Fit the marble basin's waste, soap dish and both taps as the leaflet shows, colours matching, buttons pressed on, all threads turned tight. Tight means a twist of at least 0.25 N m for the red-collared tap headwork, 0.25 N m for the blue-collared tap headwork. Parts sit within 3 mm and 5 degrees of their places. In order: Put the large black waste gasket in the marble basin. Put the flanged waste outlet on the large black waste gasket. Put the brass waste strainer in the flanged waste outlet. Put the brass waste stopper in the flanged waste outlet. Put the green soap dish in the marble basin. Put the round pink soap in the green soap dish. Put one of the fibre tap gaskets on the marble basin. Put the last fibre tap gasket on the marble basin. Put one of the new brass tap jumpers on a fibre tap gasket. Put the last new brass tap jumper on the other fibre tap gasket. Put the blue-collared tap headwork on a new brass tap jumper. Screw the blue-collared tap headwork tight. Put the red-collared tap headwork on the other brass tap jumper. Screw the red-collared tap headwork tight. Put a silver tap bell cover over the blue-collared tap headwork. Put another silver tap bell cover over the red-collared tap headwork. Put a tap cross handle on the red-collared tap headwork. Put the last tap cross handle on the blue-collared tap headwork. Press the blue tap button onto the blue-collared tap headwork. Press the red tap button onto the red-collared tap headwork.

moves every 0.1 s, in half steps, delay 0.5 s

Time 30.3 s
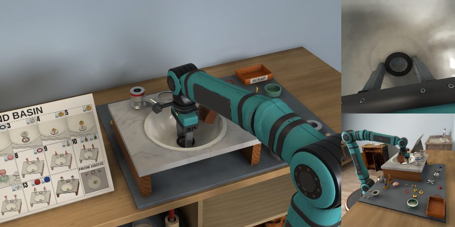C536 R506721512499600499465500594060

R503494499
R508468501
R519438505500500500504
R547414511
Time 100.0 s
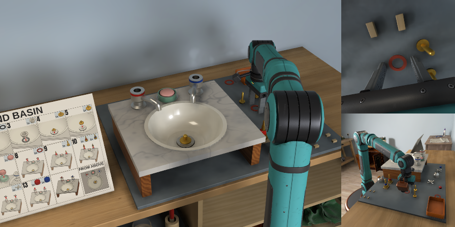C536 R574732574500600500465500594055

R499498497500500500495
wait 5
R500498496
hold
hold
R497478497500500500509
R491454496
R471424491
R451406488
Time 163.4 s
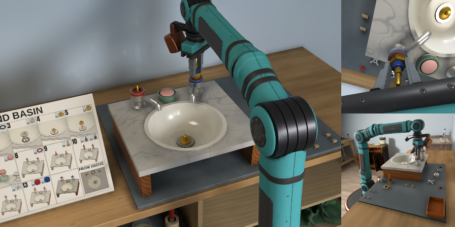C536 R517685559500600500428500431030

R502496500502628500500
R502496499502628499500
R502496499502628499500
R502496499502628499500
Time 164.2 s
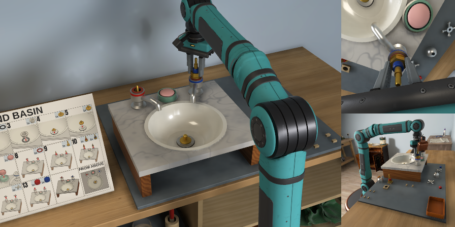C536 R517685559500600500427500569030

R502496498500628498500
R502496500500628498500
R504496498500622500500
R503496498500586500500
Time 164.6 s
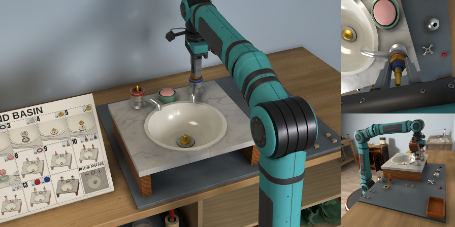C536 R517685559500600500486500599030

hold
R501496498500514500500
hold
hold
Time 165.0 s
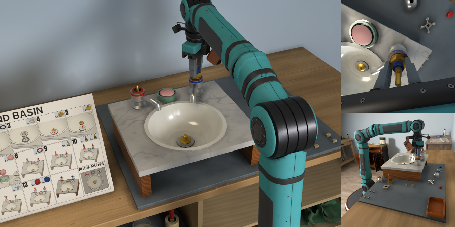C536 R517685559500600500558500582030

hold
hold
hold
R501496498500500500511
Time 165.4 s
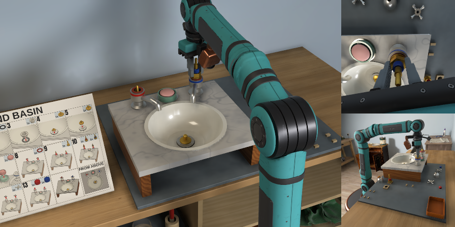C536 R517685560500600500584500554030

hold
R501496498
hold
R502498497500476500500
R502498497500436500500
R501498498500398500500
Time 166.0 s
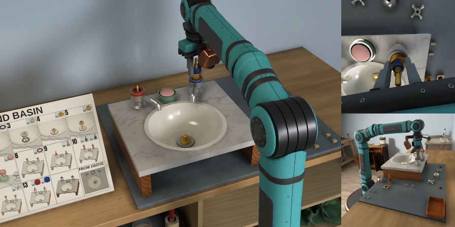C536 R517685560500600500584500554041

R501496498500378500500
R502498499500372500500
R501498497500372500500
R501498497502372499500
R500498498502372500500
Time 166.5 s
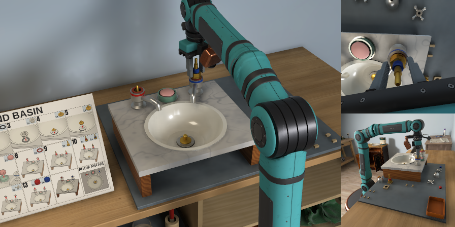C536 R517685559500600500577500564041

R500498498502372500500
R500498498500372500500
R501498498500372500500
R501496498500372500500
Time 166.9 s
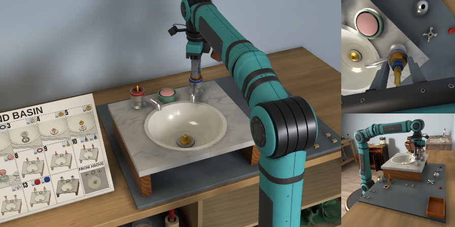C536 R517685559500600500505500600041

R500496497500372500500
R501496497500372500500
R501498497500370500500
R502498498500370500500
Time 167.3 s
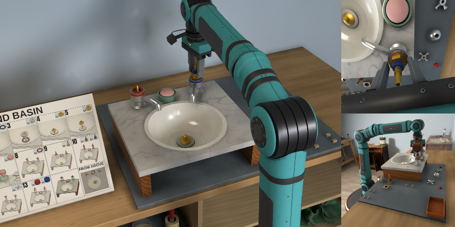C536 R517685560500600500435500576041

R502498498500372500500
R500498498500372500500
R501498498499372502500
R501498498499372502500
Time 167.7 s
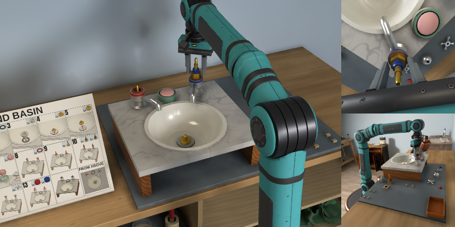C536 R517684559500600500400500510041

R501498499500372500500
R500498497500372500500
R499498498500394500500
R500496498500434500500
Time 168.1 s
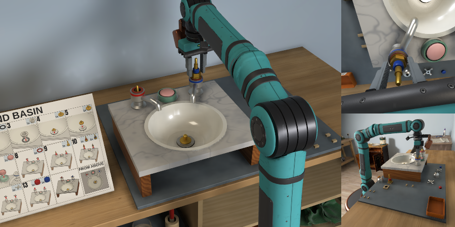C536 R517685559500600500421500438041

hold
hold
R502498498
hold
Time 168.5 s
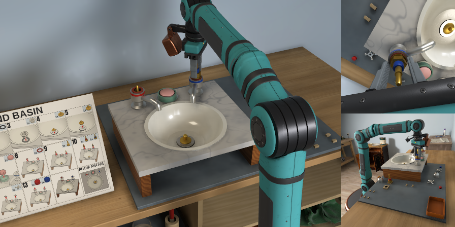C536 R517685559500600500476500403041

R502498498500500502474
hold
hold
hold
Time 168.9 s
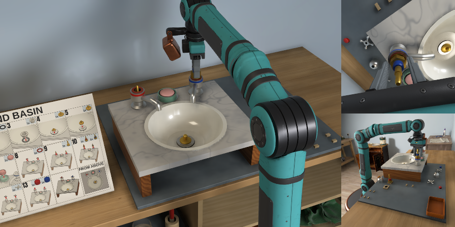C536 R517684559500600500505500400041

R500498498500524500500
R500498498500564500500
R500498498500602500500
R500498498500622500500
R500498500500628500500
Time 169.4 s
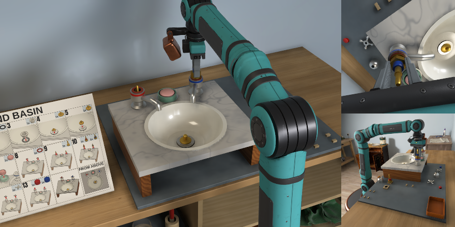C536 R517685559500600500505500400030

R502498499500628500500
R502498499500628500500
R501498499500628500500
R500496500500628500500
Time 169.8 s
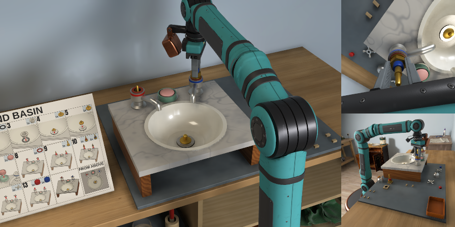C536 R517685559500600500467500405030

R500496500500628500500
R502496500500628500500
R502496500500630500500
R502496500500630500500
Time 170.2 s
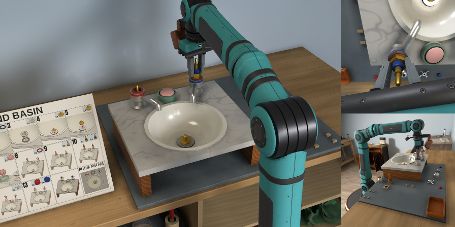C536 R517685559500600500411500454030

R502496499500630500500
R502496499500628500500
R503496500500628500500
R503496500500628500500
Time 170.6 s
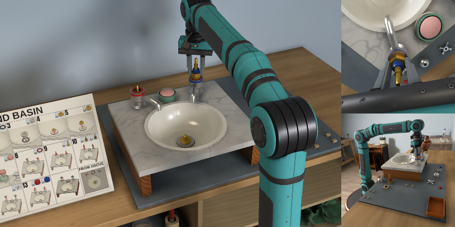C536 R517685559500600500404500527030

R503496499500628500500
R502496499500628500500
R502496498500628500500
R502496498500628500500
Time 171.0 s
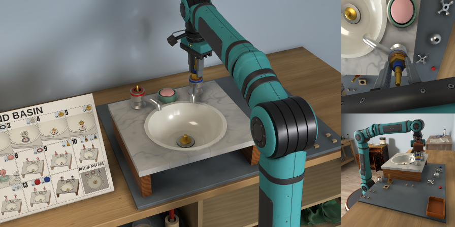C536 R517685559500600500450500587030

R504496499500630500500
R503496498500606500500
R503496497500566500500
hold
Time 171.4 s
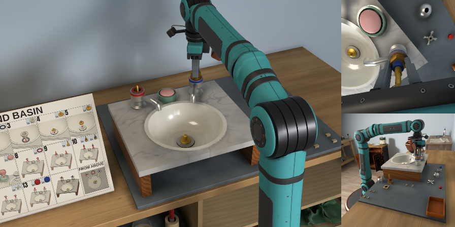C536 R517685559500600500523500597030

hold
hold
hold
R502496497500500500511
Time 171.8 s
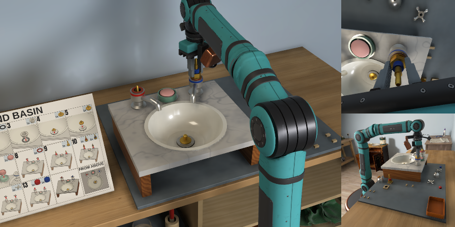C536 R517685560500600500583500556030

hold
hold
hold
R500498500500476500500
R500498500500436500500
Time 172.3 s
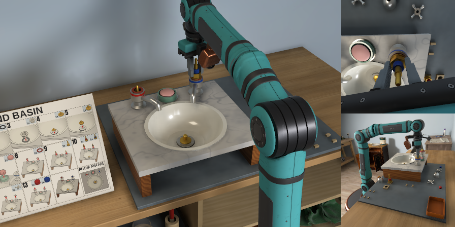C536 R517685560500600500584500554031

R501496498500398500500
R501498498500378500500
R500498497500372500500
R501498497500372500500
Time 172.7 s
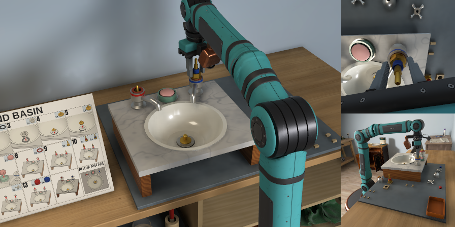C536 R517685559500600500584500554041

R501498497500372500500
R502496498502372500500
R500498498502372500500
R500498498502372500500
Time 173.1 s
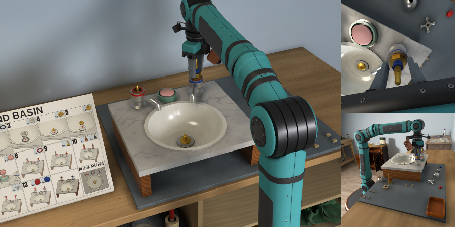C536 R517685560500600500542500591041

R501498498500372500500
R501496498500370500500
R501496499500370500500
R501498497500372500500
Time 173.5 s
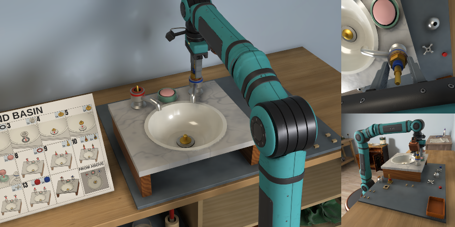C536 R517685560500600500459500591041

R501498497500372500500
R500498498500372500500
R500498498500372500500
R500498498500372500500
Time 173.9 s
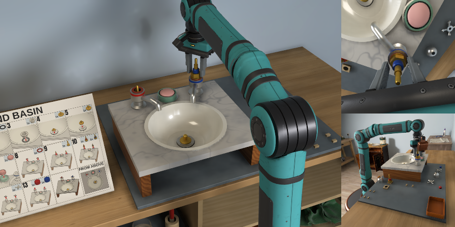C536 R517684560500600500407500537041

R501498498500372500500
R501496498499372502500
R501496499499372501500
R502498499498372501500
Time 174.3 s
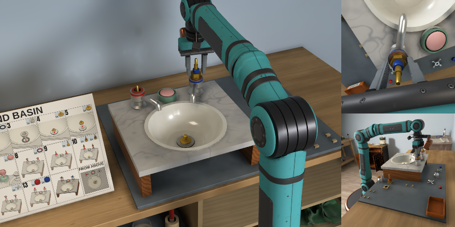C536 R517685560500600500407500463041

R501498497500394500500
R501498498500434500500
hold
hold
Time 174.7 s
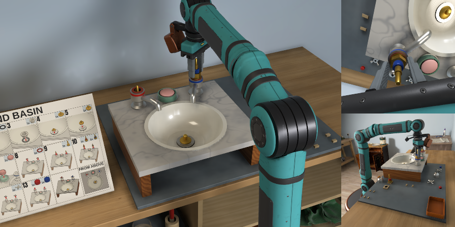C536 R517684560500600500450500413041

hold
hold
R500498498500500500474
hold
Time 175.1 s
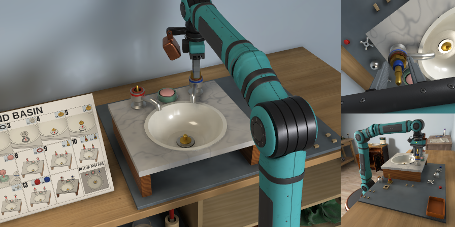C536 R517684559500600500504500400041

hold
hold
R500498498500524500500
R500498498500566500500
R500498498502604500500
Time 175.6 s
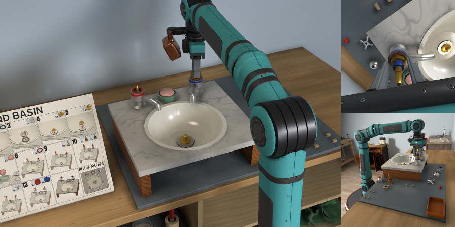C536 R517684559500600500505500400030

R500498498502626500500
R500498500502632500500
R500498500502632499500
R500498500502632499500
R500498500501632499500
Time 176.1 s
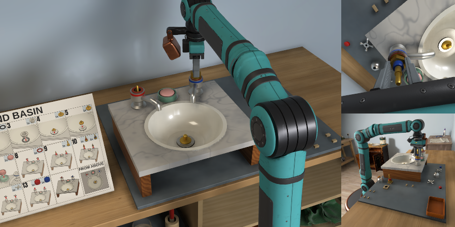C536 R517684559500600499492499400030

R500498500501632498500
R502498501502632501500
R502498500502632500500
R502496500502632500500
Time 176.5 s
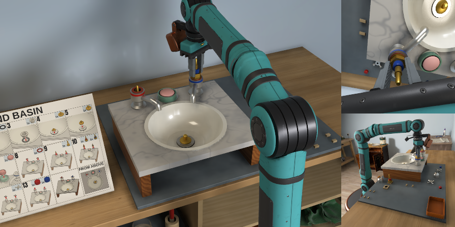C536 R517685559500600500426499433030

R502496500502632500500
R502496499502632499500
R502496499502618499500
R503496500501594499500
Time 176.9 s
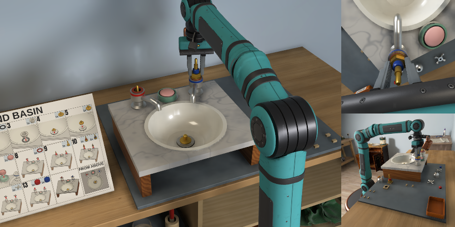C536 R517685559500600500400500504030

R503496499501566498500
R503496499501548498500
R503496499501538498500
R502496499501530498500
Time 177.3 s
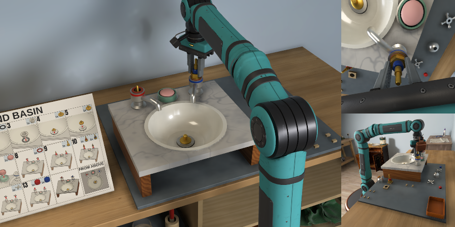C536 R517685559499600500432500573030

R502496498500526498500
R502496498500524498500
R502496498500520498500
hold
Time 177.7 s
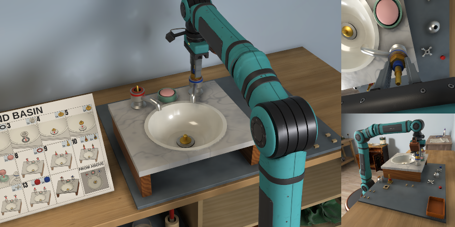C536 R517685559499600500473500596030

R502496498500506500500
hold
hold
hold
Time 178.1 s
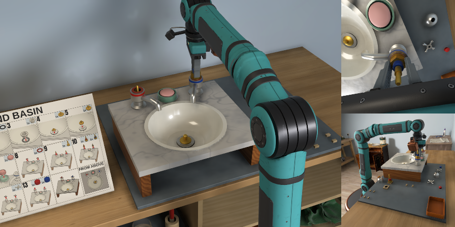C536 R517685559500600500490500599030

R502496498500504500514
hold
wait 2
R502486498500500500500
R502464498
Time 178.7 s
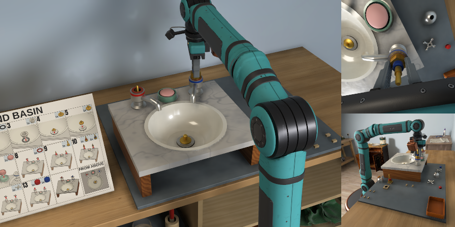C536 R517685559500600500494500600030

R516442499500494500504
R542434496500486500500
R575446488500474500500
R602470474500464500500
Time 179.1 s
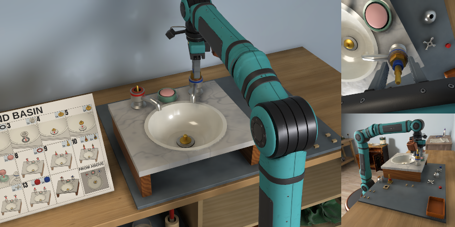C536 R517684559500600500495500600044

R614496459500458500500
R615518445500456500500
R610534436500456500500
R606546431501456498500
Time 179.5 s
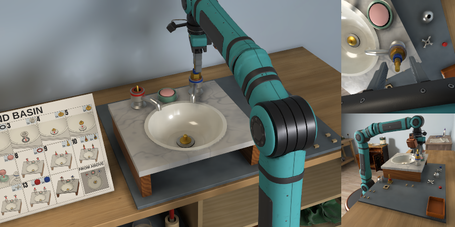C536 R519677560500600500492500600048

R599554427501456498500
R595560425501456498500
R589564426500456500500
R585570426500456500500
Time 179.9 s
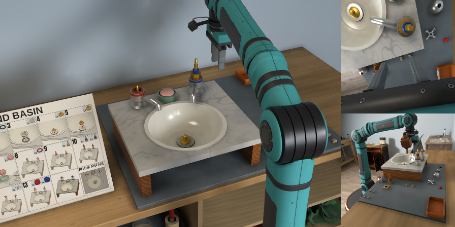C536 R537675554500600500470500595048

R578576431501458498500
R570586436500464497500
R550584451500472497500
R529578470
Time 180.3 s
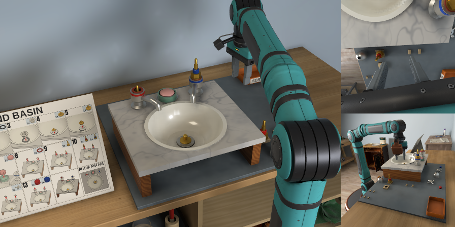C536 R555684542500600500446500584048

R512556487
R503532495
hold
hold
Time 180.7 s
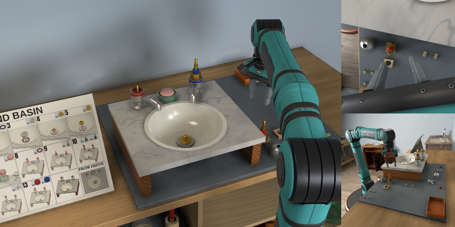C536 R569697530500600500427499568048

hold
hold
hold
R499514498501500502500
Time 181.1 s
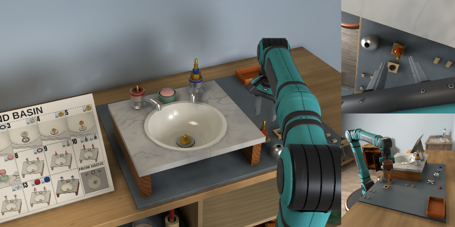C536 R572709527500600500422500563048

R497532500
R499550498
R499554498
R500556497
R499554498
R499554498
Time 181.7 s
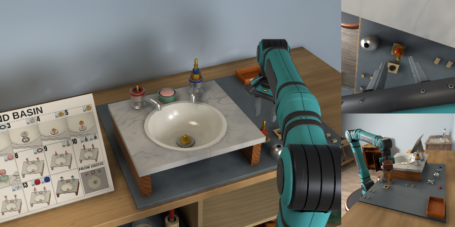C536 R572709527500600500422500563048

R499548498
R500534497
R500520497
hold
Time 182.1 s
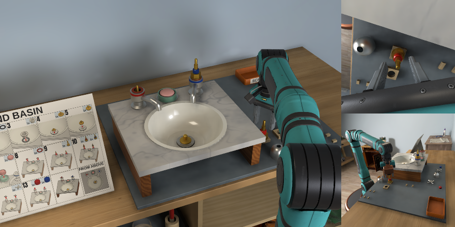C536 R572718527500600500422500563048

hold
hold
R500498497500500500467
hold
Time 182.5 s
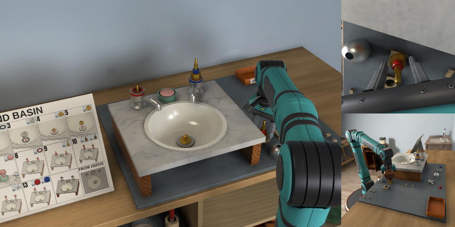C536 R572727527500600500422500563048

hold
hold
hold
hold
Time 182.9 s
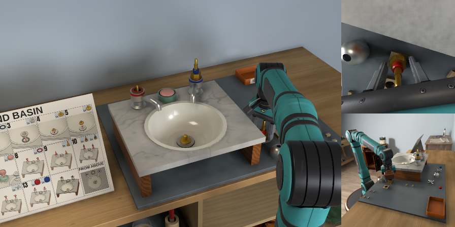C536 R572728527500600500422500563044

R499478498500498500500
R499458498500496500500
R496428498500486500500
R493406498500474500500
R483390498500464500500
R472382498500458500500
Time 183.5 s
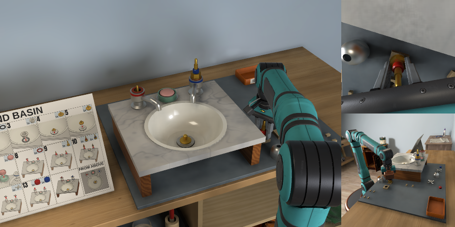C536 R572728527500600500422500563030

R455384495500456500500
R441390495500456500500
R421400494500456500500
R406410495500456500500
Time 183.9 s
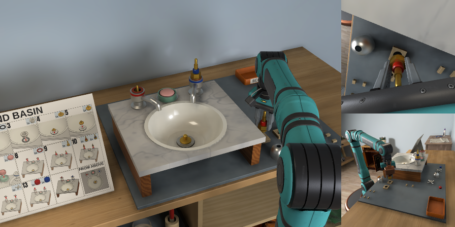C536 R571714527500600500415500553030

R394420497501456502500
R389428499499456502500
R383436505498456502500
R378444510498456500500
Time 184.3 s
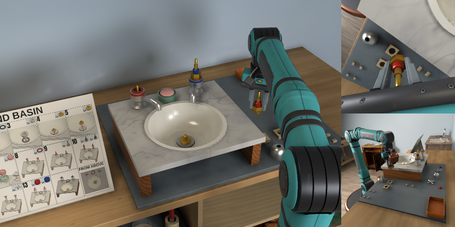C536 R562695526500600500404500529030

R374454516500456500500
R373460519500456502500
R373468521500456502500
R372470523500456502500
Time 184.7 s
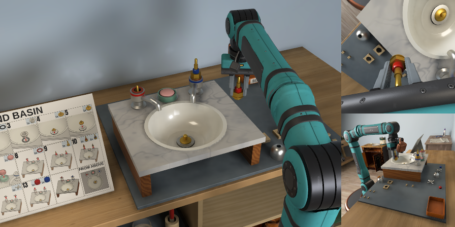C536 R546683526500600500400500506030

R371476525500456502500
R369478524499456502500
R370482525499458502500
R369484525499458502500
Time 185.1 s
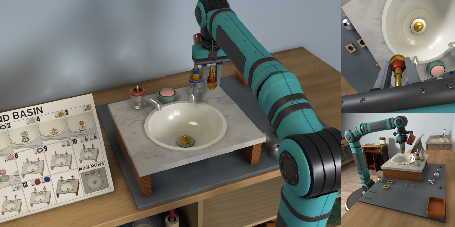C536 R522675530500600500403500477030

R369490527501458503500
R370496527502456501500
R379510524500458500500
R393526520500462500500
